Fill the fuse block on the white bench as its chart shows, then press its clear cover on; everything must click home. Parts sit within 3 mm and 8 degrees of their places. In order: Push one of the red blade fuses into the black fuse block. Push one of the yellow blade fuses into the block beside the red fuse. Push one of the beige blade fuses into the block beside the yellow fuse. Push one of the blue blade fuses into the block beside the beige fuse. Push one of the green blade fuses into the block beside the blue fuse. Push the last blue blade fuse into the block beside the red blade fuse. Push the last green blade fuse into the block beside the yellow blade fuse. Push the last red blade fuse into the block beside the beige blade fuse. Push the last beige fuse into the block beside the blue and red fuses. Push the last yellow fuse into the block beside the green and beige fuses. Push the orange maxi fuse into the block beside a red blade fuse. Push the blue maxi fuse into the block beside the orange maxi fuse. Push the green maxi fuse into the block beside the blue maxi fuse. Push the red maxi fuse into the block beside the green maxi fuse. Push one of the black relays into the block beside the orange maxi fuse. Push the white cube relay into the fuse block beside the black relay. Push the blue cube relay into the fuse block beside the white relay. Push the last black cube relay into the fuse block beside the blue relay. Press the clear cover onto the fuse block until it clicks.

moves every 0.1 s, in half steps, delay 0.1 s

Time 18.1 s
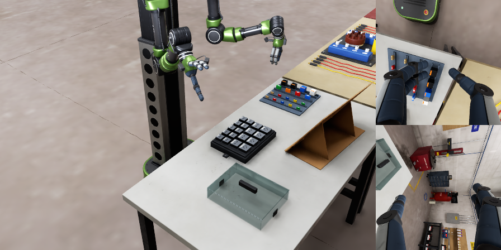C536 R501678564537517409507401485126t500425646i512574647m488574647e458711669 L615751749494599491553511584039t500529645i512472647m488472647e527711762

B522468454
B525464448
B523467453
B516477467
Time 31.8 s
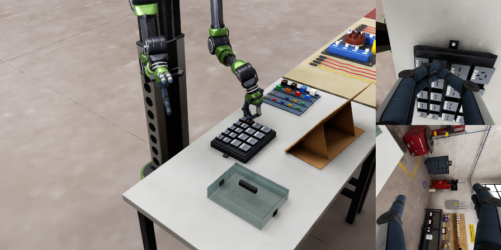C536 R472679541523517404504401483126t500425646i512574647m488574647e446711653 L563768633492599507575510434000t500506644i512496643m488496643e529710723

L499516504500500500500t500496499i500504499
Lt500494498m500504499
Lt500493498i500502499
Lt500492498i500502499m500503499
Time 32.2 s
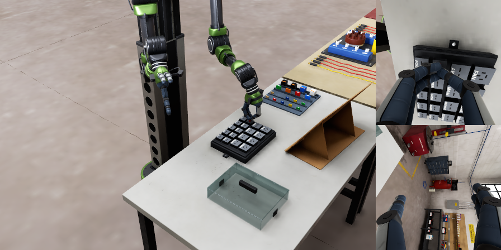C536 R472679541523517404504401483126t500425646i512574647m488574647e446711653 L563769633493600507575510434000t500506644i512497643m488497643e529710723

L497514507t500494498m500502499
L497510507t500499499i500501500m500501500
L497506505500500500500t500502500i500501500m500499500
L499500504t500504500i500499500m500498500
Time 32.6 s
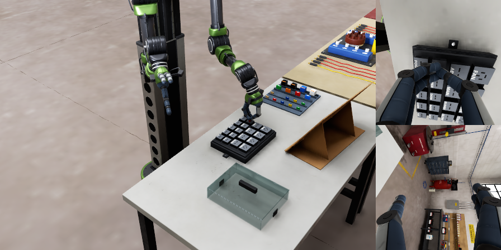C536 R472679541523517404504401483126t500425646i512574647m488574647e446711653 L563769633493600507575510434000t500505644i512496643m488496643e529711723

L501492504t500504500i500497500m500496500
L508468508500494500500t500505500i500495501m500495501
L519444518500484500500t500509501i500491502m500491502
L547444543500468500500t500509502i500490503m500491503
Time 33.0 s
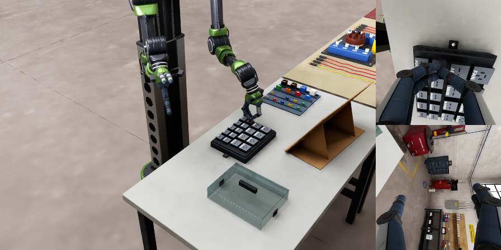C536 R472679541523517404504401483126t500425646i512574647m488574647e446711653 L564766633493600506576510436000t500510644i512493643m488493643e529711724

L574460565500452500500i500492503m500492503
L595480581500440500500t500504501i500495502m500495502
L602490585500434500500i500497501m500497501
L605496589500434500500
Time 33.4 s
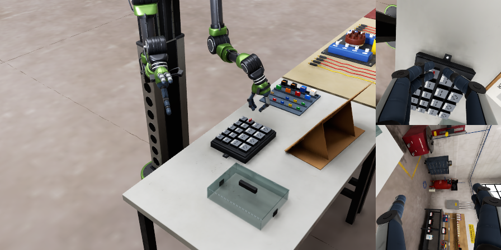C536 R472679541523517404504401483126t500425646i512574647m488574647e446711653 L577759644491600504591510459017t500518646i512484646m488484646e529711727

L605500589502434500500
L605500589502434500500m500499500
L605500589502434500500i500499500
L605500589502434500500
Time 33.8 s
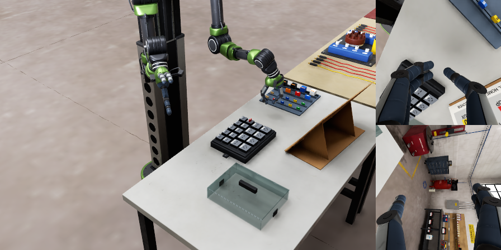C536 R472679541523517404504401483126t500425646i512574647m488574647e446711653 L595759659490599500599510498019t500519646i512483646m488483646e532711728

L605500589502434500500
L607500588502434500500
L605502589502434500500
L605508589501434498500
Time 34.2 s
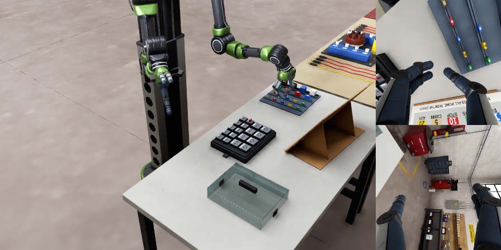C536 R472679541523517404504401483126t500425646i512574647m488574647e446711653 L610759672490599496594511531019t500519646i512482646m488482646e536710726

L600518586501434498500
L585536573500440498500
L564552555500450500500
L536552533502468500500
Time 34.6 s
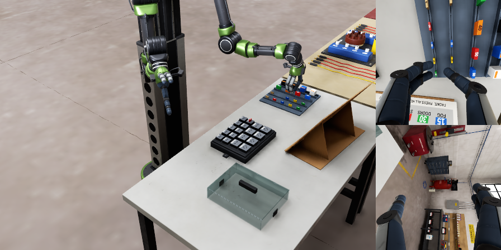C536 R472679541523517404504401483126t500425646i512574647m488574647e446711653 L629763687492599492573511568019t500519646i512482646m488482646e547708724

L516542515502484500500
L503524503
L498514500
hold
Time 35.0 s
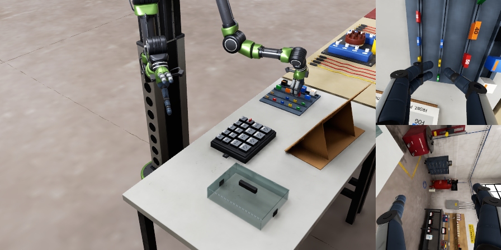C536 R472679541523517404504401483126t500425646i512574647m488574647e446711653 L633771690493599492565511575019t500519646i512482646m488482646e549707723

hold
hold
L499520502t500499500
L499540502500498498500t500496498i500502499m500502499
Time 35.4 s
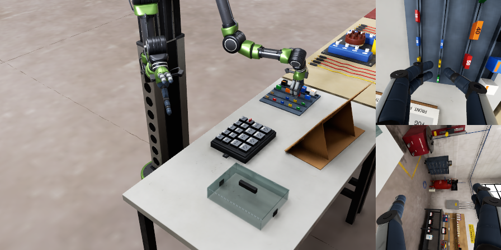C536 R472679541523517404504401483126t500425646i512574647m488574647e446711653 L632772690493599492565510575019t500519646i512482646m488482646e549707723

L499548502t500498500i500502500m500502500
L499540502t500497499i500502500m500502500
L500526500t500494498i500505499m500505499
L500516500t500501500i500499500m500499500
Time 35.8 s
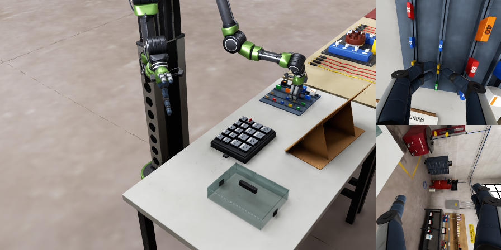C536 R472679541523517404504401483126t500425646i512574647m488574647e446711653 L632779690494599492565510576012t500515644i512485646m488485646e550707723

Li500499500m500499500
Lt500504502m500498501
L499500502i500500501
hold
hold
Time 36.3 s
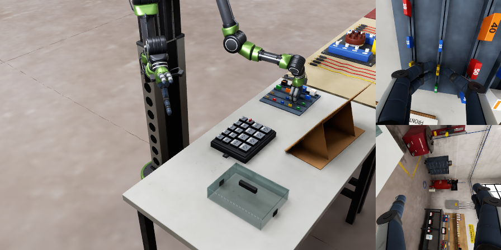C536 R472679541523517404504401483126t500425646i512574647m488574647e446711653 L633780690494600492565510576016t500517646i512484647m488484647e550707722

Lt500495500i500504500m500504500
Lt500494500i500506500m500505500
L498498500t500494500m500505500
Lt500494500i500506500m500505500
Lt500494500i500506500m500505500
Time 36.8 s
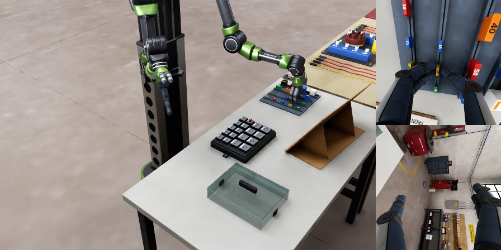C536 R472679541523517404504401483126t500425646i512574647m488574647e446711653 L633780690494600492565510576005t500511646i512489647m488488647e550707722

Lt500494500i500506500m500505500
Lt500497498i500503498m500503498
Lt500492496i500506497m500506497
Lt500487493i500510495m500509495
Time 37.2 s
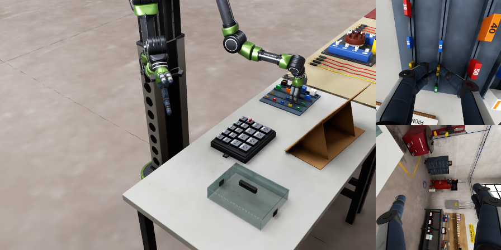C536 R472679541523517404504401483126t500425646i512574647m488574647e446711653 L632780690494600492565510576001t500509646i512491647m488490647e550707722

Lt500487493i500510495m500510496
L499494502t500487494i500511495
L499464502500506500500
L498432500500514500500m500510496
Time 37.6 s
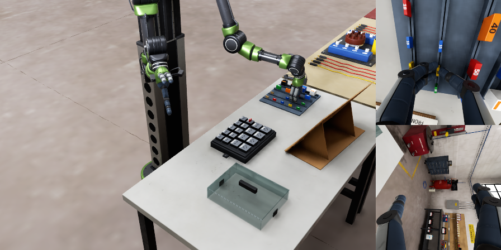C536 R472679541523517404504401483126t500425646i512574647m488574647e446711653 L632780690494600492565510576000t500508645i512492647m488491646e550707723

L490406490500528500500
L475400479500538500500
L450416462500544500500
L432436446500546502500
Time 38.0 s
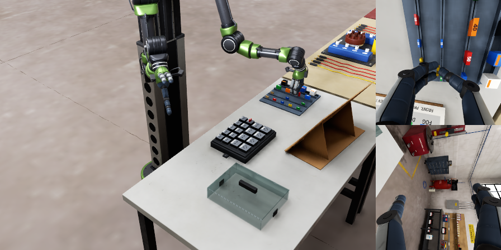C536 R472679541522517404504401483126t500425646i512574647m488574647e446711653 L630765688493600493576510564000t500508645i512492647m488491646e545708724

L417464433500548502500
L413480426500548502500
L409492425498548500500
L409496425498548500500
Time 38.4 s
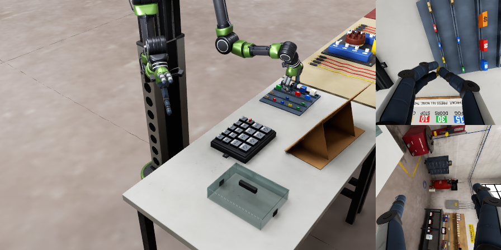C536 R472679541522517404504401483126t500425646i512574647m488574647e446711653 L617758676491600496591510540000t500508645i512492647m488491646e538710726

L409498425498548500500
L409500427500546502500
L409500425499546502500
L409500425499546502500
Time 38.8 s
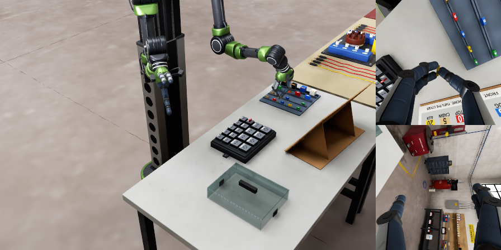C536 R472679541522517404504401483126t500425646i512574647m488574647e446711653 L603758665490600499598510516000t500508645i512492647m488491646e534711727

L409500425498548500500
L411498426498548500500
L409498427500546500500
L411498424499546502500
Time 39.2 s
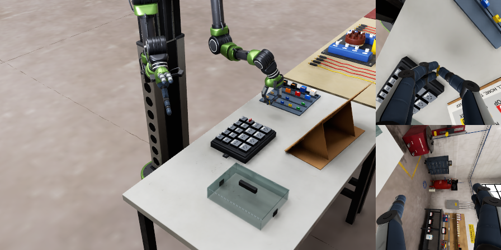C536 R472679541522517404504401483126t500425646i512574647m488574647e446711653 L586758650490599502598510485000t500508645i512492647m488491646e531711726

L409500425499546502500
L409500427499548502500
L409504427500548500500
L411508426500546500500
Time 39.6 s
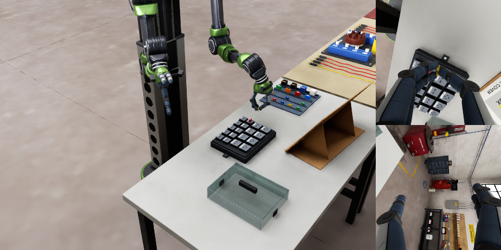C536 R472679541522517404504401483126t500425646i512574647m488574647e446711653 L570758637491599505590511458000t500508645i512492647m488491646e530710721

L421524434498544500500
L434536445499538502500
L458540469499526502500
L478534487
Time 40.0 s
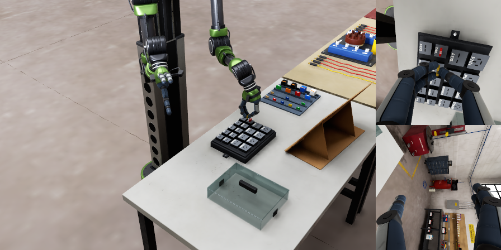C536 R472679541522517404504401483126t500425646i512574647m488574647e446711653 L557763625492599508577511437000t500508645i512492647m488491646e529709716

L495522497
L500514502
hold
hold
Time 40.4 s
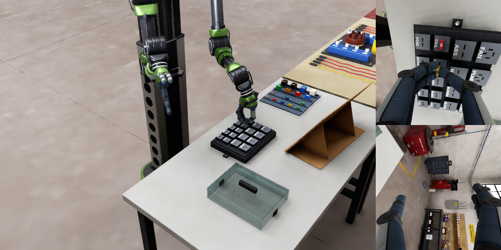C536 R472679541523517404504401483126t500425646i512574647m488574647e446711653 L556767624492599508574511434000t500508645i512492647m488491646e529709716

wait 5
L501498504
hold
hold
hold
L500504502500498500500
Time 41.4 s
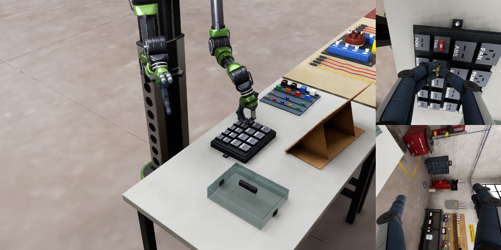C536 R472679541523517404504401483126t500425646i512574647m488574647e446711653 L556767624492599507575511434000t500508645i512492647m488491646e529709716

L500508500
L500508500500498500500
L500506500
L500508502
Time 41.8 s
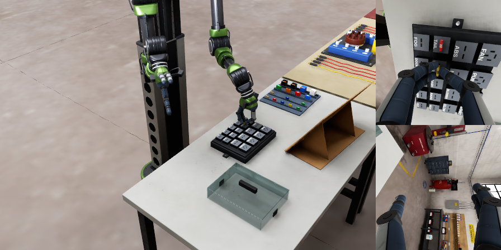C536 R472679541523517404504401483126t500425646i512574647m488574647e446711653 L556768624492599508575511435000t500508645i512492647m488491646e529709716

L499510504
L499514504
L499516504
L499516504
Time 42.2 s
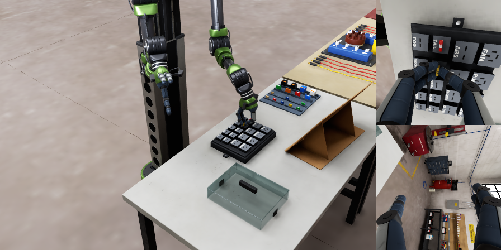C536 R472679541523517404504401483126t500425646i512574647m488574647e446711653 L556770624492599507575511435000t500508645i512492647m488491646e529709716

L499518506
hold
Lt500489495i500512495
hold
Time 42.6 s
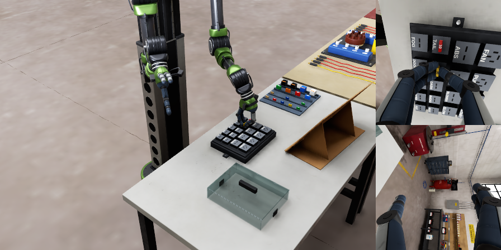C536 R472679541523517404504401483126t500425646i512574647m488574647e446711653 L556770624492599507575511435000t500507645i512491646m488491646e529709716

hold
L499508504t500495498i500506498m500506498
L499504502500500500500t500500501i500501500m500501500
L500502502t500501500i500499500m500499500
L500500502t500503500i500497500m500497500
Lt500504500i500497500m500497500
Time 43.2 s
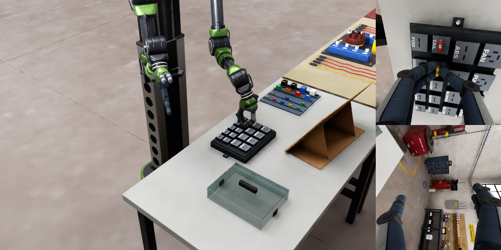C536 R472679541523517404504401483126t500425646i512574647m488574647e446711653 L556770624492599507575511435001t500508645i512490647m488489647e529709716

L499498502t500504500i500497499m500497499
L499494502t500504500
Lt500504501i500499500m500499500
hold
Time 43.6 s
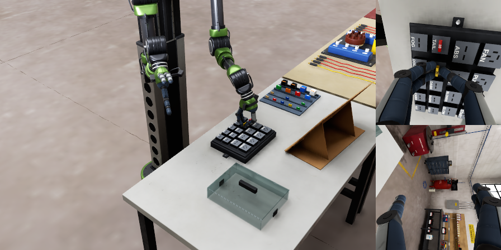C536 R472679541523517404504401483126t500425646i512574647m488574647e446711653 L556770624492599507575511435009t500512645i512487646m488486646e529709716

hold
Lt500501500
L500498502t500501500
hold
L500496502
L499490504500502498500
L497482505
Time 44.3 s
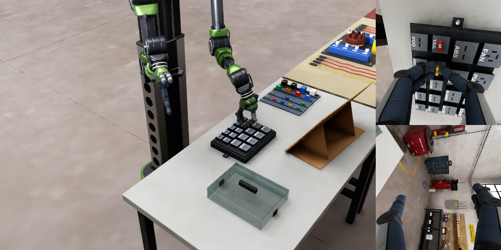C536 R472679541523517404504401483126t500425646i512574647m488574647e446711653 L556770624492599507575511435011t500515645i512486647m488486647e529709716

L497482505
hold
L499494502
hold
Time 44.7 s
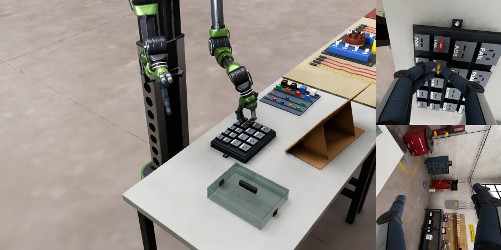C536 R472679541523517404504401483126t500425646i512574647m488574647e446711653 L556767624493599507575510434011t500515645i512486647m488486647e529709717

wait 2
Lt500492499i500509497m500508498
hold
Lt500492498i500508497m500508497
Lt500495499i500505498m500507498
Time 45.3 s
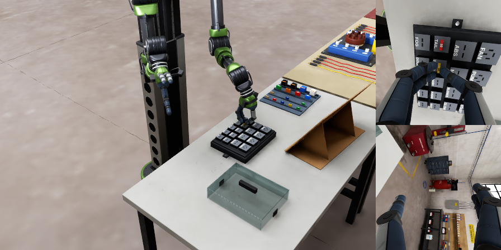C536 R472679541523517404504401483126t500425646i512574647m488574647e446711653 L555767624493599507575510434000t500508645i512493644m488492645e529709717

hold
Lm500503499
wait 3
L499500502
L499504502
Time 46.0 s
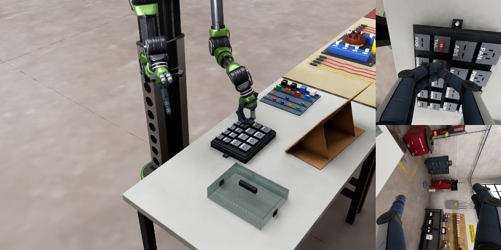C536 R472679541523517404504401483126t500425646i512574647m488574647e446711653 L555767624493599507575510434000t500506644i512496644m488496644e529709717

L499508504
L499510504
L499516506t500498498m500502499
L499520506t500497498m500504499
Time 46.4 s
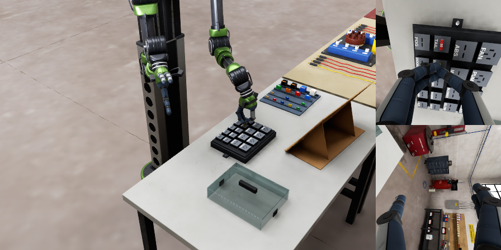C536 R472679541523517404504401483126t500425646i512574647m488574647e446711653 L555768624493600507575510434000t500505644i512495644m488496643e529709717

L499520506t500497498m500505498
Lt500496499i500503499m500505499
L499514506i500505499m500503500
Lt500495500i500506498m500503500
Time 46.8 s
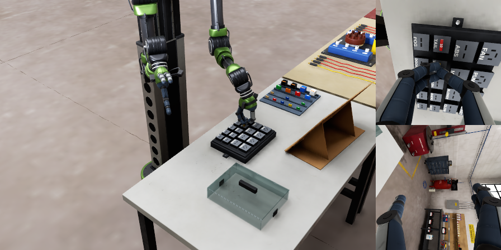C536 R472679541523517404504401483126t500425646i512574647m488574647e446711653 L555769624493600506575510434000t500505643i512495644m488497643e529709717

hold
Lt500499500i500502499m500502500
L497510507t500500499i500501500m500501500
L499506504500500500500t500501500i500499500m500500499
